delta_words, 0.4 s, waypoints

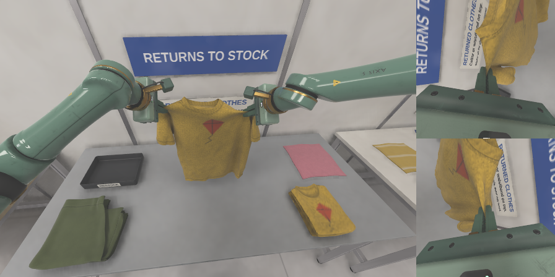R 135 299 464, -35 68 65, -5 -70 71, 4. L -146 271 444, 21 68 70, 5 71 -70, 2. Base. Head -4 42. Camera 820, 0 67 74, 100 0 0

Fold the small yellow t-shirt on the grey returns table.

R down 10 away 60 cw 1 close 2 L down 10 away 60 tipaway 0 close 2 B500500500 E500500
